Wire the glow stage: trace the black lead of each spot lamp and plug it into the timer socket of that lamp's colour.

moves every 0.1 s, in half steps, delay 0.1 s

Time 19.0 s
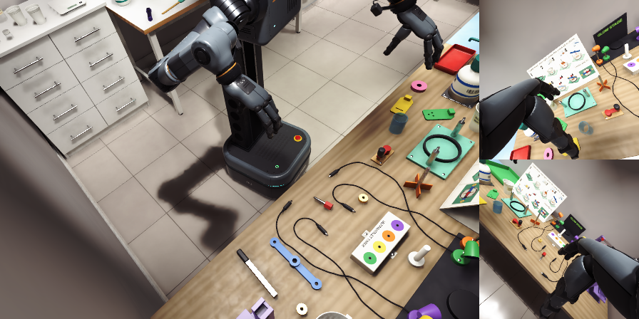C553 R492657395500600501581501442096t517487622i529606624m506607625r482607621e419662456 L603652438500600500418500558096t517513622i529394623m506393625r482393621e605612538

hold
B501500497
B505500489
B510500477
R501502497 B515500465
R500502496 L500502496 B520499456
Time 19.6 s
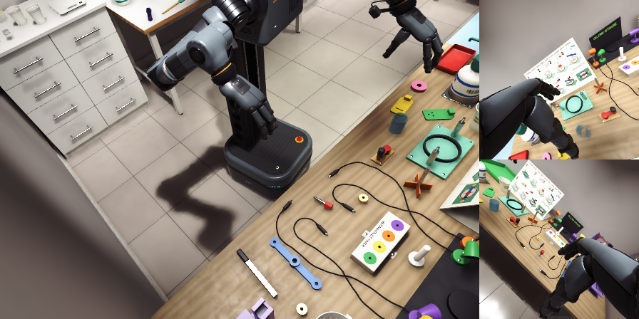C553 R488657394500600500579501438096t517487622i529606624m506607625r482607621e418662457 L600652432500600500421500561096t517513622i529394623m506393625r482393621e606612534

B524499447
R497500499 L498500497 B528498440
B531498434
B533498429
B534498426
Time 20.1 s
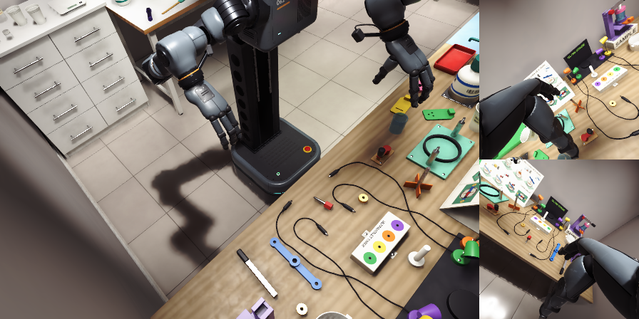C553 R468657390500600501565501424096t517487622i529606623m506607625r482607621e412662467 L585652405500600500434500575096t517513622i529394623m506393625r482393621e611612502

B535497422
R498500501 L497500499 B536497421
B536497423
B534497427
B532498431
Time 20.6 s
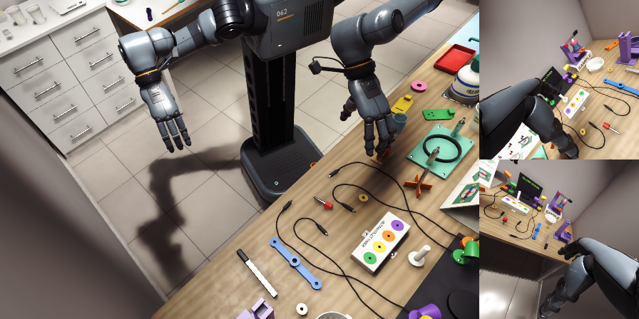C553 R434657392500600501537501407096t517487622i529606623m506607625r482607621e406662482 L550652369500600501462500592096t517513622i529394623m506393625r482393621e607612457

B530498437
L502498503 B527498443
B523498449
R500500500 B519499460
B515499471
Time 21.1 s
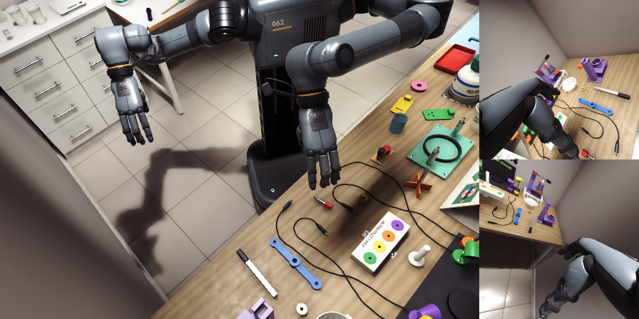C553 R412657400500600501516501401096t517487622i529606623m506607625r482607621e405662494 L520653351500600501484500599096t517513622i529394623m506393625r482393621e595612423

R504498502 L504498502 B509499480
R505498501 B504499490
L505498504
R501498502
hold
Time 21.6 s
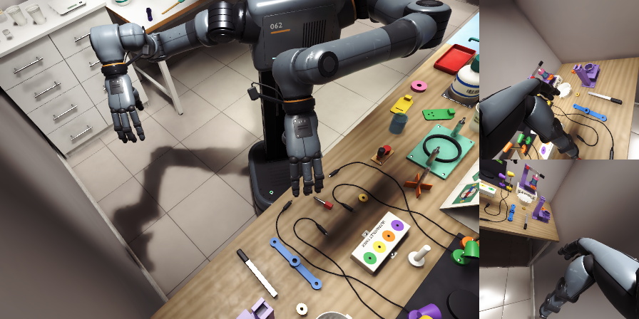C553 R409657402500600501511501401096t517487622i529606623m506607625r482607621e406662497 L514652348500600500488500599096t517513622i529394623m506393625r482393621e590612414

hold
B500500500
Rm500497500
Rm500480498r501487501
Rm500453484r503461495
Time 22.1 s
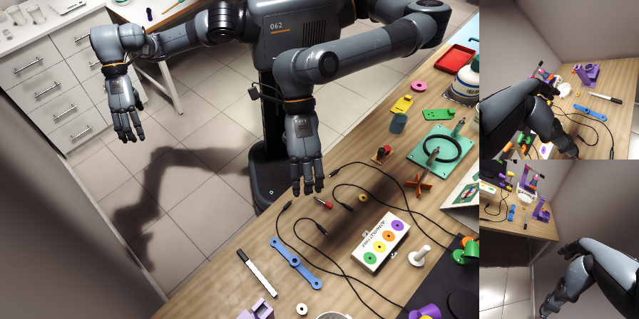C553 R409657402500600501511501401096t517487622i529606623m506604625r482606621e405662497 L514652348500600500488500599096t517513622i529394623m506393625r482393621e591612414

Ri500499500m500445461r505440469
Rm500462456r503451452
Rm500486469r501477455
Rm500497487
hold
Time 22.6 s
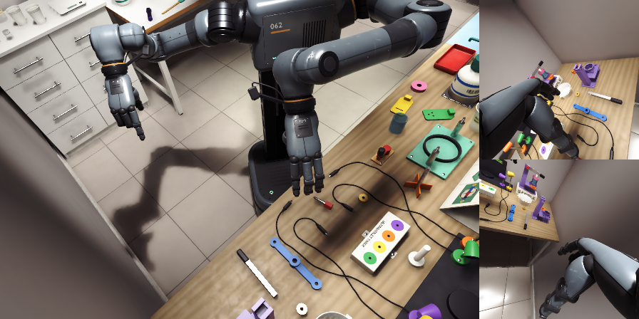C553 R409657402500600501511501401071t517487622i529605624m506544577r487540572e405662497 L514652348500600500488500599096t517513622i529394623m506393625r482393621e591612414

Rt500501500i500497501r500500497
Rt500506502i499488502 L505494504
R500500500502498496500t500512502i498484499 L512488509
R504500500505498492500t500514501i499487496 L525476518
R506500499505496490500t500510499i499490490 L539462526
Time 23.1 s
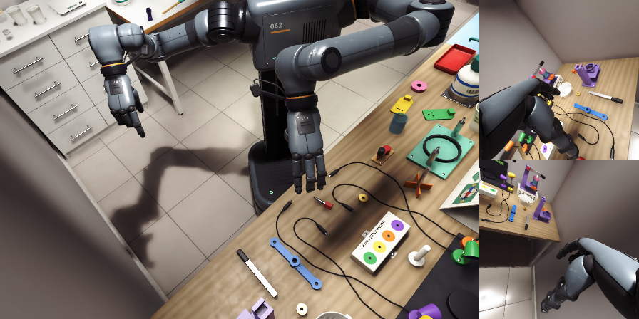C553 R409657402502600502512502401054t517496624i528590624m506544575r487540567e405662497 L516651350500600500488500599096t517513622i529394623m506393625r482393621e592612414

R513502494506494487500t500508494i499489486 L551450534
R522506489509494483500t500511486i499489489 L560442541
R531510486507494481500t500511485i499490494 L562436544
R538512482507494481500t500510490i499490499 L563434546
R546516479506496482500t500510496i499495500 L563434546
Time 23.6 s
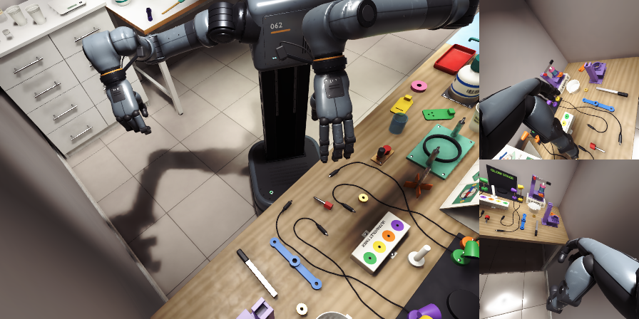C553 R415659399517598509518506402027t517515610i526572609m506544575r487540567e404661493 L531636360500600500488500599096t517513622i529394623m506393625r482393621e606606420

R554520477506496482500t500510499i499495500 L565436545
R562522474503496482500t500504499i500497499m500500499 L564438543
R567524471503498482500t500496500i500499500 L561438543
R572528468501500483500t500501500i500499500 L548450534
R575530466501500486500e498500485 L532466523
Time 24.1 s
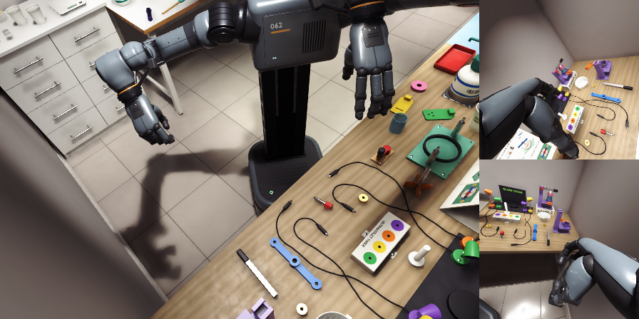C553 R432665392532593515522508403017t517521608i526566609m506544574r487540567e403661488 L548619372500600500488500599096t517513622i529394623m506393625r482393621e620601431

R579534464501502486500t500504500m500500501e497498483 L516482511
R580536463501504486500t500504500
R585538463498506485500t501508497i499491496m500500498r500500498 L500500500
R588538463497508488500t500502500i500499500m500501500r500500501
R589540462495510489500t500499500i500502501m500500501r500500501
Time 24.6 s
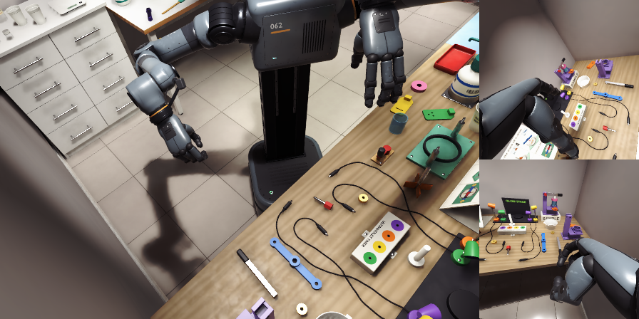C553 R452674383544589515521506402009t518528607i525563608m506544575r487540566e403661482 L551615374500600500488500599096t517513622i529394623m506393625r482393621e623599434

R592540463495512491500t499498501m500500501
R594542462495514491500
R591544461496516493500
R589546462496520493500
R589546462496522493500
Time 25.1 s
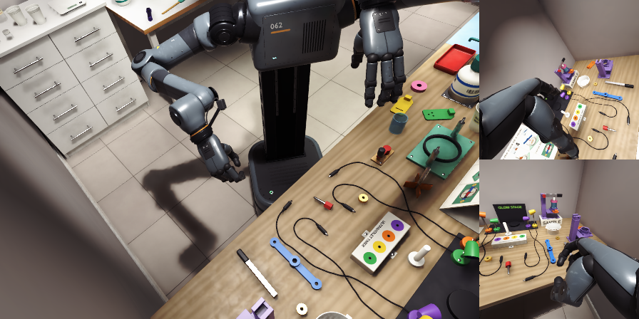C553 R480687371552585506508502400010t517528607i526565609m506544575r487540567e403661470 L551615374500600500488500599096t517513622i529394623m506393625r482393621e623599434

R590546464497524495500
R589544465496526498500
R584544465497528499500
R581544467497530499500
R578544471500532500500
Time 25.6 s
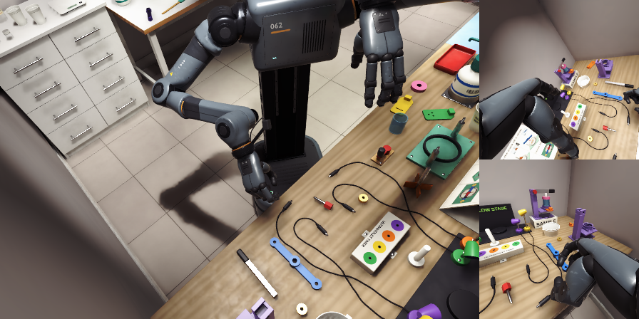C553 R504699361554584492484501401010t517528607i526565609m506544575r487540567e417679454 L551615374500600500488500599096t517513622i529394623m506393625r482393621e623599434

R575542473500532500500
R569540475501534502500
R563538476504536502500
R557536477504538502500
R551534481504540502500
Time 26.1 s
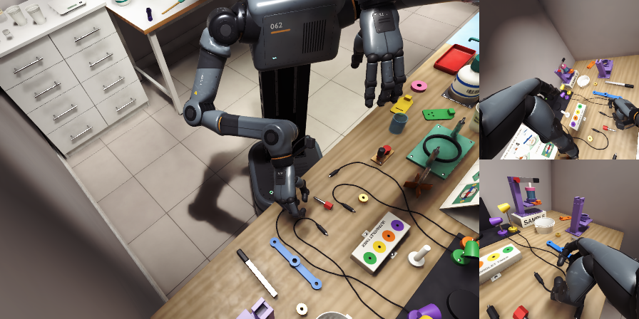C553 R522711353548585477454502411010t517528607i526565609m506544575r487540567e441694443 L551615374500600500488500599096t517513622i529394623m506393625r482393621e623599434

R542528484507542503500
R534522486507542503500e579502473
R527518491508542505500e575496473
R519516493509544504500e570490472
R514512496511544503500e558482468
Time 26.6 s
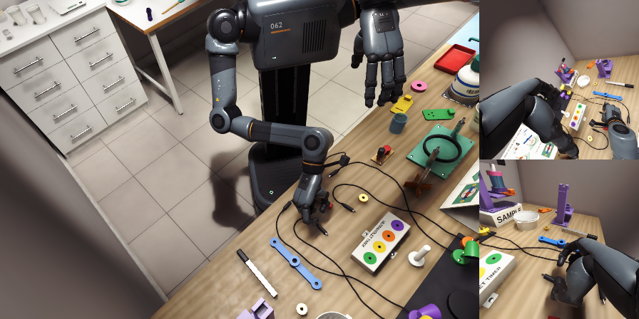C553 R532718349533588466423505437010t517528607i526565609m506544575r487540567e464697436 L551615374500600500488500599096t517513622i529394623m506393625r482393621e623599434

R510508497510542501500e554480470
R506504499510536501500
R504504500510530501500
R502502499505520501500
R500502500503512501500
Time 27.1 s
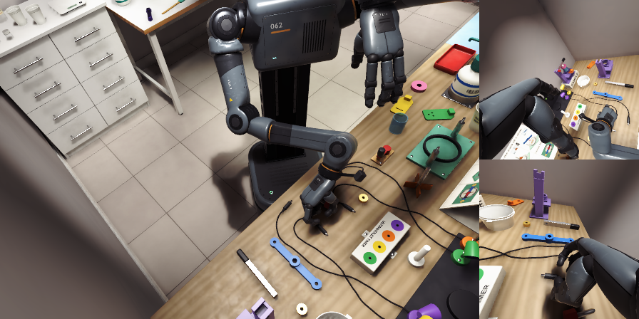C553 R534720349520591465406508467010t517528607i526565609m506544575r487540567e479693430 L551615374500600500488500599096t517513622i529394623m506393625r482393621e623599434

R500500500502506499500
R500500500
hold
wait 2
R497512495500504500500
R497526490
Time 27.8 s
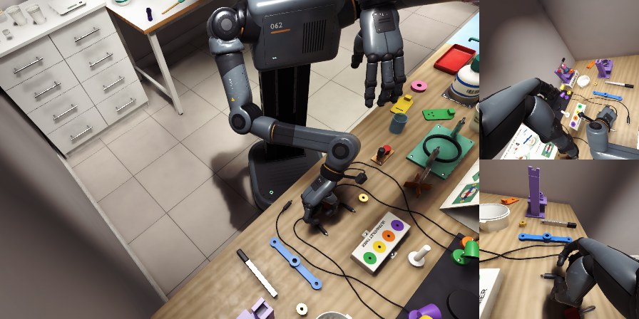C553 R534720349519592465405509471010t517528607i526565609m506544575r487540567e482692430 L551615374500600500488500599096t517513622i529394623m506393625r482393621e623599434

R497532490500504500500
R496536493500504500500
R497534495500504500500
R498528497
R499520498
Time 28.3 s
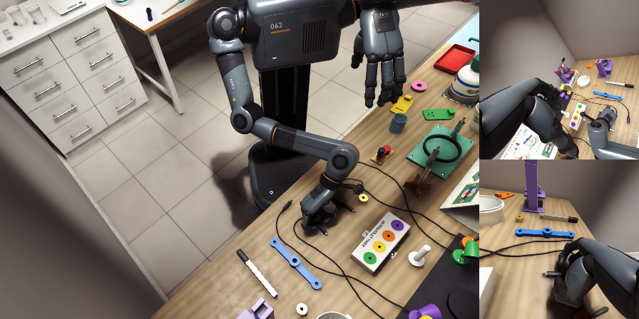C553 R533728347517592465403509475010t517528607i526565609m506544575r487540567e483692430 L551615374500600500488500599096t517513622i529394623m506393625r482393621e623599434

R500514500
R500508500
R500504500
hold
hold
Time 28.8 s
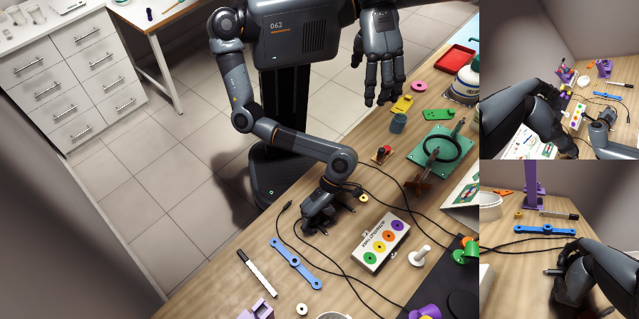C553 R533731346517592464403509475010t517528607i526565609m506544575r487540567e484692431 L551615375500600500488500599096t517513622i529394623m506393625r482393621e623599434

Rt500502500i500498500
Rt500504500i499495500
hold
Ri500495500
Ri500495500
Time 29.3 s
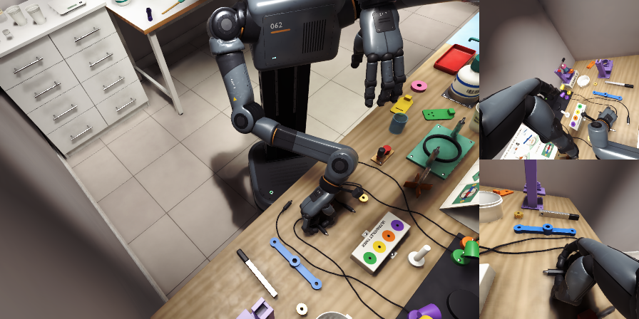C553 R533731346517592464403509476004t517531607i525560609m506544575r487540567e484692431 L551615375500600500488500599096t517513622i529394623m506393625r482393621e623599434

Rt500501500i500495500
Rt500502501i500495500
R500502500t500501500i500499499
Rt501504499i500496498m500500498r500500498
Rt501507497i500493496m500500497r500500497
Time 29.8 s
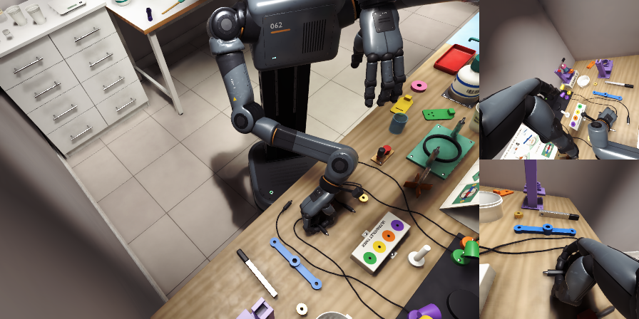C553 R533731346517592464403509475001t517532607i525556609m506544575r487540567e484692431 L551615374500600500488500599096t517513622i529394623m506393625r482393621e623599434

Rt501508497i499492496m500500497r500500497
Rm500500497r500500497
Rm500500497r500500497
Rm500500497r500500497
Rm500500497r500500497
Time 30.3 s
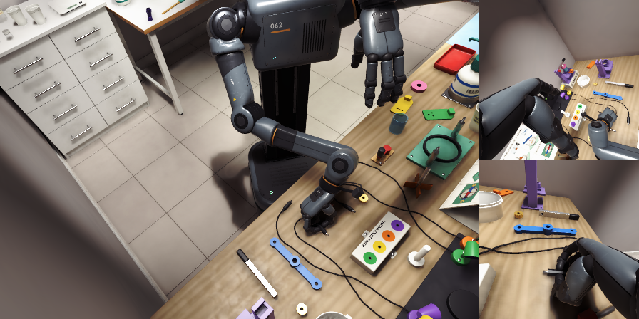C553 R533731346517592464403509475000t517533607i525555608m506544570r487540562e484692431 L551615374500600500488500599096t517513622i529394623m506393625r482393621e623599434

R500500500t501509497i499492496m500500497r500500497
R500494500t501511496i499490495m500500497
R500488500500502500500t501510496i499491495m500500497r500501497
R500482500t502506498i500494497m500500497
R500478500t502505498i500496497m500501498
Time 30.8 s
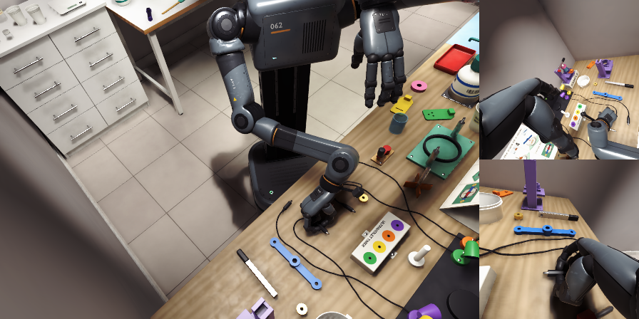C553 R533730346517592464403509476000t516533607i525554609m506544565r487541558e484692430 L551615374500600500488500599096t517513622i529394623m506393625r482393621e623599434

R500484500r500501499
R500492500
hold
hold
hold
R500494500501498502500
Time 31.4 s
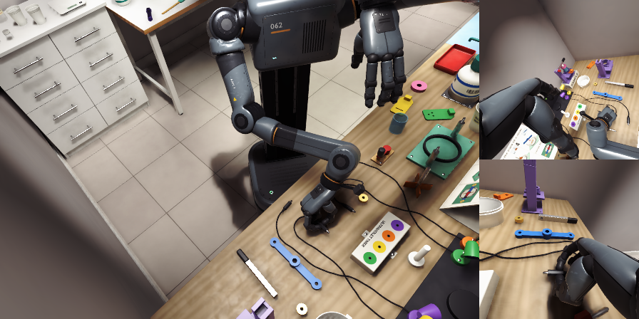C553 R533727346517592464403509476000t516533607i525555609m506545563r486542556e484692430 L551615374500600500488500599096t517513622i529394623m506393625r482393621e623599434

R500486500499494505500
R503474498496486512500
R509466495494476520500
R513464490492468526500
R519464489491464531500
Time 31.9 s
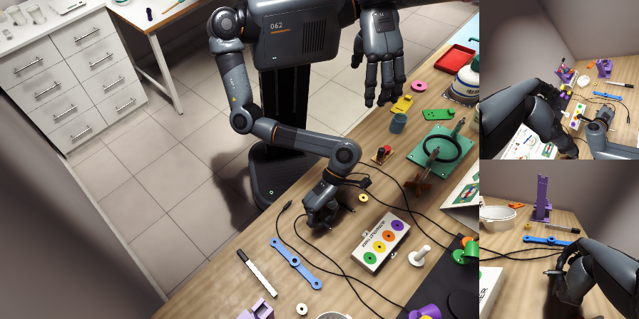C553 R534721345511592463407497463000t516533607i525555609m506545563r486542556e483691428 L551615374500600500488500599096t517513622i529394623m506393625r482393621e623599434

R522466487489460532500
R528468485491460531500e483478473
R530472484491460531500
R534476482491460531500
R535478481491460531500r500501500
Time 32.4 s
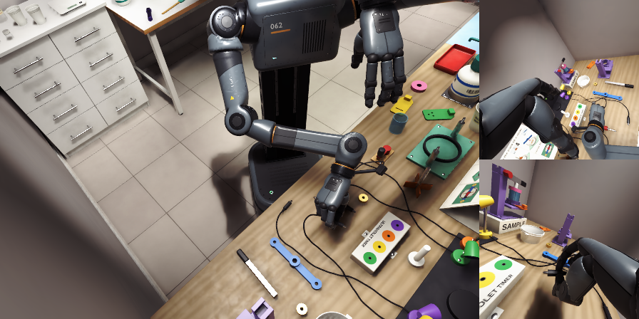C553 R540712341498590457433467434000t516533607i525555609m506545563r486542556e479686422 L551615374500600500488500599096t517513622i529394623m506393625r482393621e623599434

R539480479491460531500
R539484479491460531500i500494498
R540486481493460530500
R540488481493460530500t502507497i500493496
R540492481491460531500t502509496i499492495e495470477
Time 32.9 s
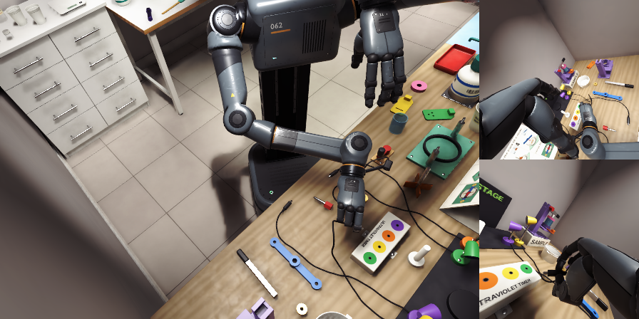C553 R550708335490585449470448420000t516533608i525554609m506545563r486543556e478679416 L551615374500600500488500599096t517513622i529394623m506393625r482393621e623599434

R538496482491460531500t502510496i499491495
R536498483493462530500t502511495i499490494
R536500485494462532500t502512495i499489494
R534504486492460533500t503512495
R531508486492460533500
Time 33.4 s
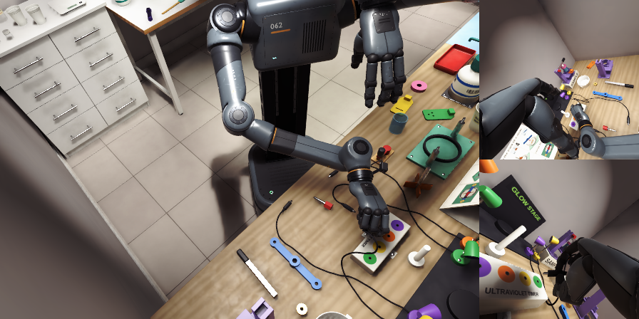C553 R561706329486576437523440423000t515533608i525554609m506545563r486543556e478672411 L551615374500600500488500599096t517513622i529394623m506393625r482393621e623599434

R527512486494462532500
R521514488494462532500e491472485
R517514490492460533500e488470484
R511514491492462533500e486472485
R509514495492462533500
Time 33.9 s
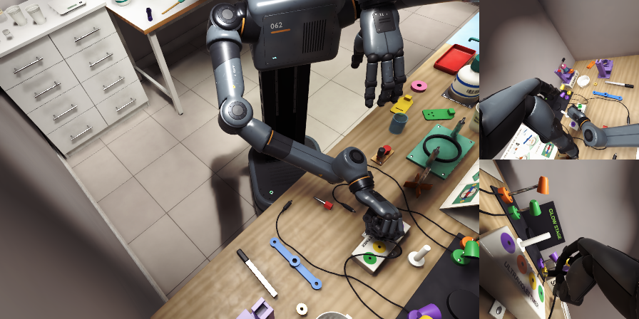C553 R568709326488567426566450444000t515533608i525554609m506545563r486543556e476665407 L551615374500600500488500599096t517513622i529394623m506393625r482393621e623599434

R505512497493464530500
R502510496493468527500
R501508497495476519500t503510495i499491494
R499504498497486511500t503507497i500494496
R500502500499494505500t503506498i500495497
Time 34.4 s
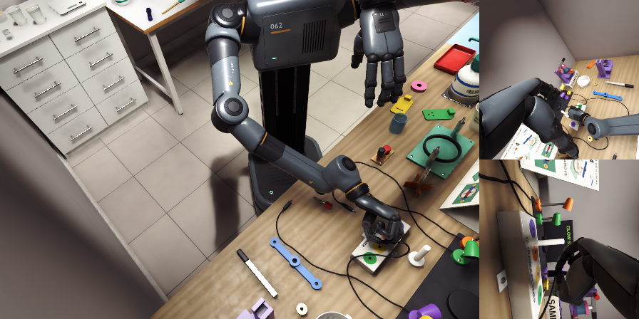C553 R569712324495559420589467469000t515533608i525554609m506545563r486543556e473659404 L551615374500600500488500599096t517513622i529394623m506393625r482393621e623599434

hold
Rt502506498
hold
hold
R502504496
R504508491
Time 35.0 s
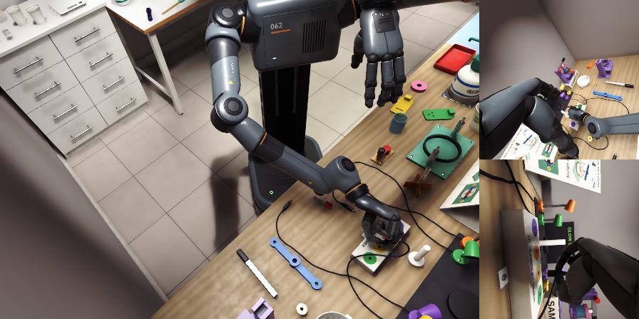C553 R569712324495559419590468471000t516533608i525554609m506545563r486543556e473659404 L551615374500600500488500599096t517513622i529394623m506393625r482393621e623599434

R505508492
R502506496
R500506500
R499508503
R500508504
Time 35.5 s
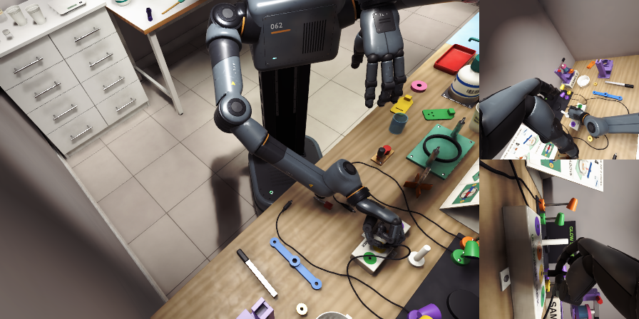C553 R570714323495559419590468471000t516533608i525554609m506545563r486543556e475661404 L551615374500600500488500599096t517513622i529394623m506393625r482393621e623599434

R500506504
R500504507
R499504510t502507497i499493497
R498506513t503509496i500492495e495496499
R497506511t503510496i499491495
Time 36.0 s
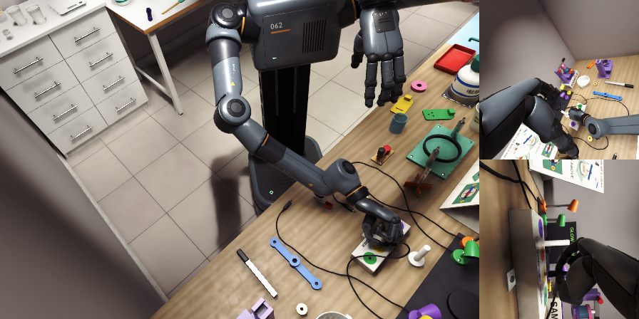C553 R570715324495559419590468471000t515533608i525554609m506545563r486543556e475661405 L551615374500600500488500599096t517513622i529394623m506393625r482393621e623599434

Rt503511495i499490494
Rt504512494i499489493
Rt504512494i499488492
hold
hold
R497506502500498493500t505519490i499483488m500500501r500499501
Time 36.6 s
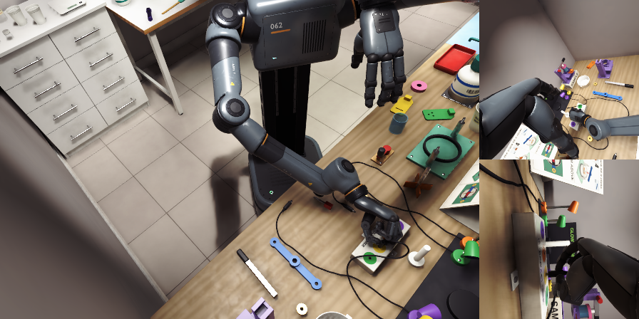C553 R570715325495559419590467471000t515534608i525554610m506545563r486543556e474661405 L551615374500600500488500599096t517513622i529394623m506393625r482393621e623599434

R493508504498498485500t506525485i498477482
R492512502498500485500i498477481
R494514501500500488500t508525485i498476481m500500499r500500499
R494518501499500491500t508524485
R492522502500500493500
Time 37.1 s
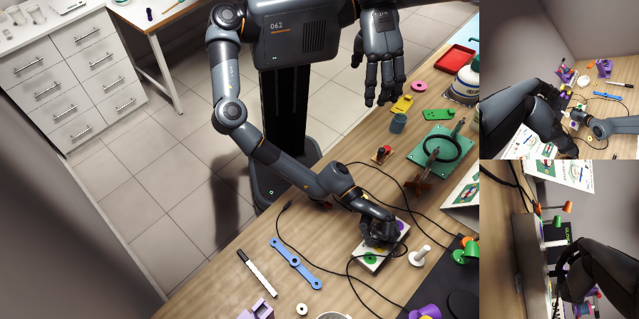C553 R569716325502557418586457472000t513536608i525555610m506545564r486542557e472665406 L551615375500600500488500599096t517513622i529394623m506393625r482393621e623599434

R494524501
R494524501
R491526501t510523485i498474479
R491526501
R491526501
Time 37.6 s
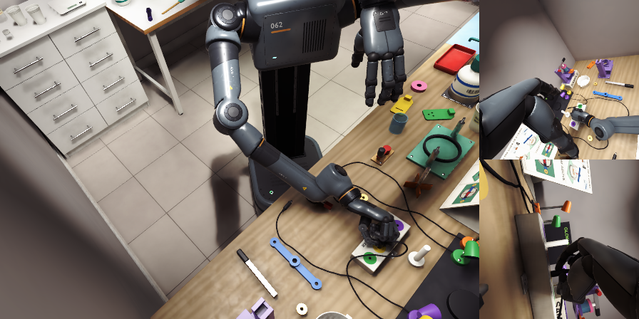C553 R569718325504557418584454472000t511539607i525555611m506545563r486542556e473667407 L551615375500600500488500599096t517513622i529394623m506393625r482393621e623599434

hold
hold
R496514500t510518489i498477483
R500506500t509514492i498480486r500501500
R502498499t509512493i499482488
R502492499t509511495i499484490
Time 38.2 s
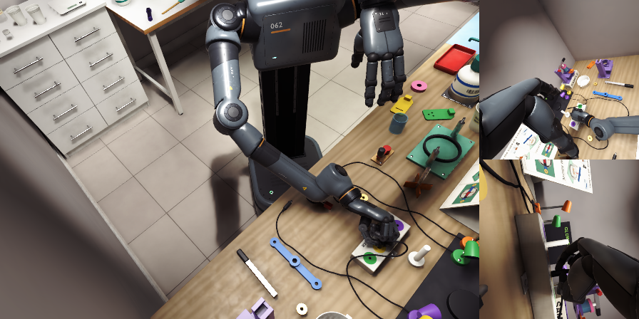C553 R569718326503557418584455472000t510538607i525555611m506545563r486543556e473667407 L551615375500600500488500599096t517513622i529394623m506393625r482393621e623600434

Rt508510495i499485491
Ri499486492
R502496499t506507497i499490494
Rt506508496i499489493
Rt506508497i499491495 L500500500
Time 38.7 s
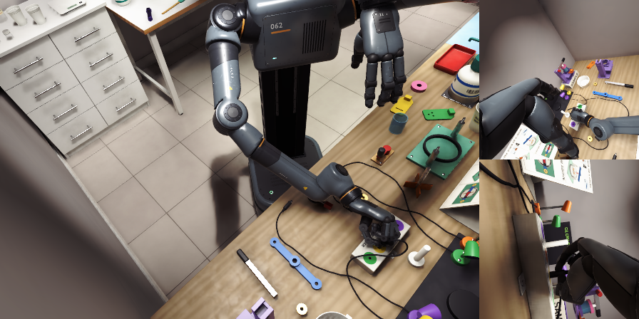C553 R569717325503557418585455472000t512536608i524554611m506545563r486543556e473667407 L551615374500600500488500599096t517513622i529394623m506393625r482393621e623599434

Ri499491494
Rt506505498i500496496m500499503r500499502
R498498501t505498500i501505498m500498507r500499505
Rt504493499i501511498m500500507r500497507
Rt504493499i501511499m500500506r500499507
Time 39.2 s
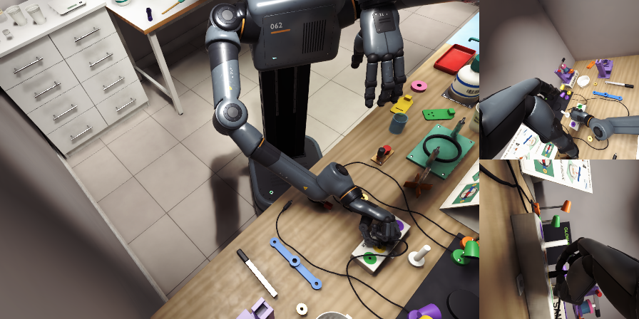C553 R569717325503557418585455472000t515533608i525557609m506543568r487542560e472666407 L551615374500600500488500599096t517513622i529394623m506393625r482393621e623599434

Rm500500506r500499506
Ri500502500m500500504
Rr500499503
hold
R501500502r500500501
R500498504
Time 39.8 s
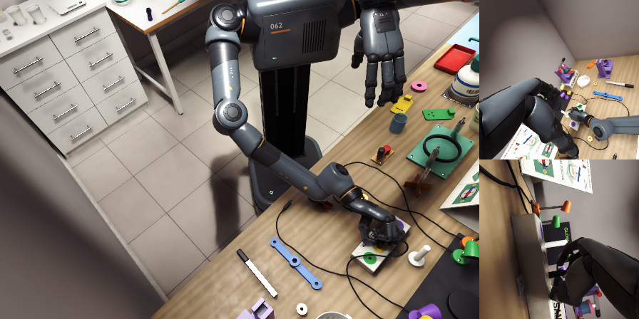C553 R569717325503557418585455472011t518527607i526565609m506544575r487540568e472666407 L551615374500600500488500599096t517513622i529394623m506393625r482393621e623599434

R501496509e495492496
R500494512r500500499
R499494517498496504500
R499494522497492507500
R498492524493486511500
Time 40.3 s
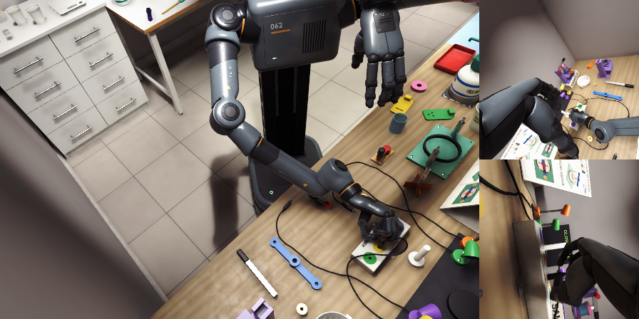C553 R570716329504557418586456474011t518527607i526565609m506544575r487540567e471665406 L551615374500600500488500599096t517513622i529394623m506393625r482393621e623600434

R497492525490478518500
R496494524489470525500
R496494524487466529500
R494494525485464530500e477458488
R492494526486462532500
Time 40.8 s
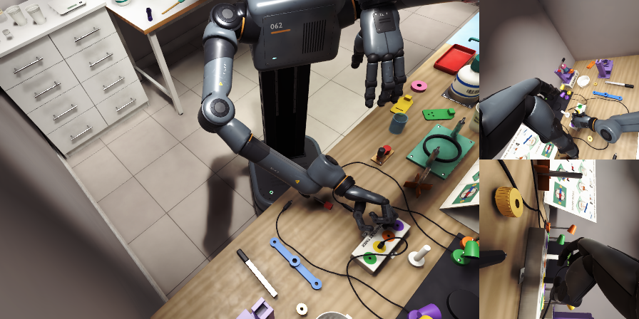C553 R569714335514549414597474501011t518527607i526565609m506544575r487540567e464659404 L551615374500600500488500599096t517513622i529394623m506393625r482393621e623600434

R492496526486462532500
R491496524486464532500
R491494524486462532500
R489496525486462532500
R483500522485464533500
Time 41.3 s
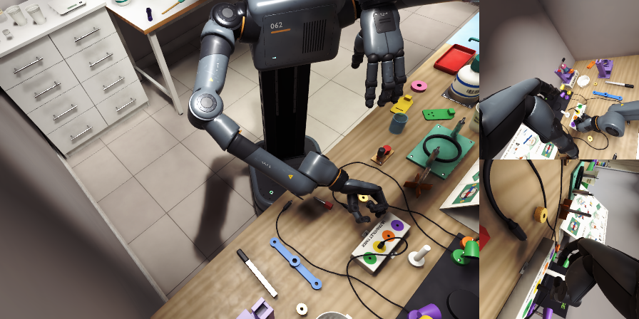C553 R568712343531544416593506537011t518527607i526565609m506544575r487540567e457654404 L551615374500600500488500599096t517513622i529394623m506393625r482393621e623599434

R487498524484464531500
R488498523485462530500
R487498522486462532500
R487498522485464530500
R487500522485464530500
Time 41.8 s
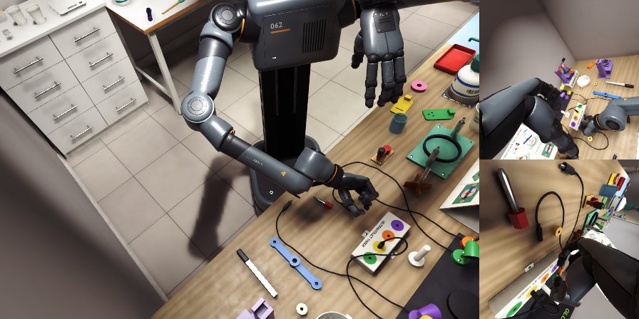C553 R564711349547543423568539563011t518527607i526565609m506544575r487540567e452658407 L551615374500600500488500599096t517513622i529394623m506393625r482393621e623599434

R486502523486464532500
R486500520485464533500
R486502520485464533500
R486502520486464532500
R486502520486462532500
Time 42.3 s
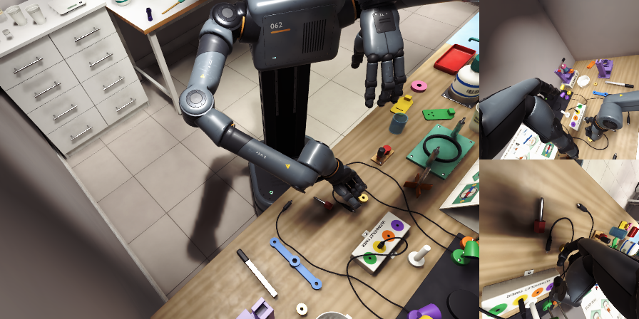C553 R561712355558549435528563572011t518527607i526565609m506544575r487540567e453651404 L551615374500600500488500599096t517513622i529394623m506393625r482393621e623599434

R487504517486462532500
R487504517486464532500
R487504517485464533500
R488502514485464533500
R489504513485464530500
